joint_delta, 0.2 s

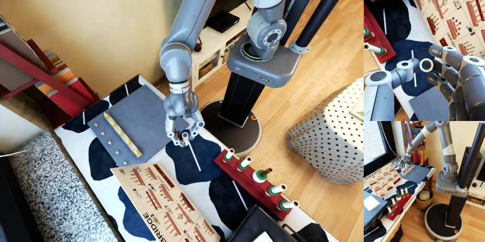R joints 46 18 30 120 22 38 -8, 585 -50 277, 37 34 -87, 71 -71 3, 18, tips 0 -20 176, 30 17 178, 0 21 178, -30 17 178. Torso joints 786. Base. Camera 792 99 831, -39 -30 -87, -55 83 -4

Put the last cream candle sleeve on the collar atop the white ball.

R470474525508485538489485t500502499i500500500m500496498r500500500 B500500500
